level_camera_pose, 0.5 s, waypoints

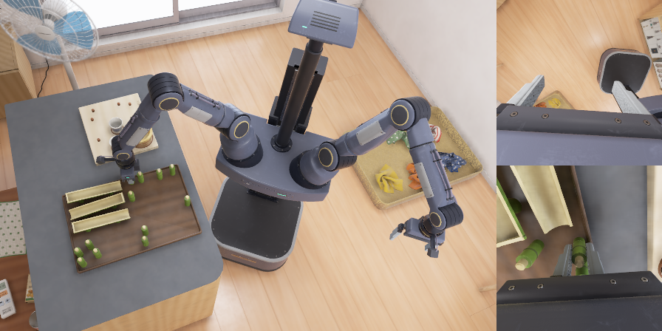R -292 1466 762, 0 100 -1, -20 1 98, 21. L 688 1235 460, 0 100 0, -96 0 28, 110. Camera 1509, 10 86 50, 99 -12 0
R427867440500600499480501598021 L672809365500600500404500528110

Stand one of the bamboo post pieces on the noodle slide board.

R426853445500600499482501598000 L672809365500600500404500527110
